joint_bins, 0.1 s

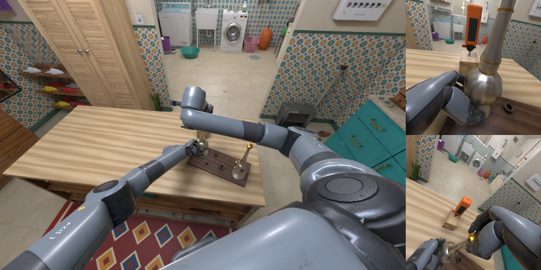R joints 40 47 -47 111 25 -105 97, 580 -203 268, -1 1 -100, 70 -71 -2, 17, tips 17 29 123, 25 63 124, 6 63 124, -14 43 56. L joints 55 -3 -78 34 95 -13 23, 582 -198 27, -25 -64 -73, -95 29 7, 25, tips 22 -18 124, 26 -74 125, 6 -44 69, -13 -42 61. Torso joints 784. Base. Camera 117 -26 740, 61 -24 -75, -37 -93 0

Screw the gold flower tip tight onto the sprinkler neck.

123 142 130 136 136 157 98 53 128 127 128 128 129 128 128 128 128 128 128 128 128 125 135 123 130 126 120 26 128 128 128 128 128 128 128 128 128 128 128 128 129 128 128 128
